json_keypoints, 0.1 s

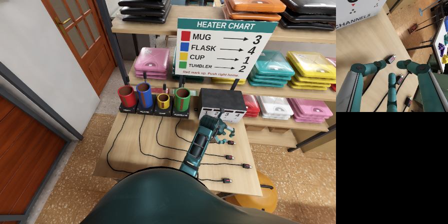R 377 -376 68, -23 -67 -71, -93 -5 35, 28, tips 0 -24 151, 19 11 151, -19 11 151. Base. Camera 103 -12 733, 59 -10 -80, -17 -99 0
{"arm": {"points": [404.8, -296.6, 152.8, 399.6, -375.2, 59.1, 354.6, -377.7, 76.1], "thumb": [0.0, -24.1, 151.5], "index": [18.6, 10.8, 151.0], "middle": [-18.6, 10.8, 151.0]}, "base": [0.0, 0.0, 0.000]}

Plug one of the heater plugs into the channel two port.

{"arm": {"points": [405.2, -292.5, 147.4, 402.3, -372.5, 53.8, 350.8, -374.5, 73.5], "thumb": [0.0, -26.1, 152.0], "index": [22.6, 13.3, 152.2], "middle": [-22.6, 13.3, 152.2]}, "base": [0.1, 0.0, 0.000]}
